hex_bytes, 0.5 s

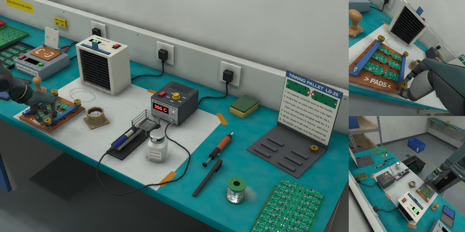R -422 868 1149, 0 100 0, 82 0 58, 10, tips 15 29 124, 15 64 125, 7 45 64. Base. Camera 917, 0 60 80, 100 0 0

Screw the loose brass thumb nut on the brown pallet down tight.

800800800800800800D5B7F475B819801897817800800829800800800
